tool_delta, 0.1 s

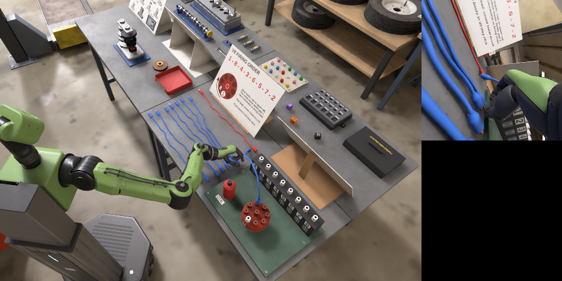R 143 1264 780, 65 70 -32, 70 -38 60, 10, tips 15 29 124, 15 64 125, 6 44 74, -10 40 66. Base. Camera 2113, 0 81 58, 100 0 0

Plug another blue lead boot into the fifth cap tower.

R504498504500500496501i500501500m500500500r500500500 B500500500
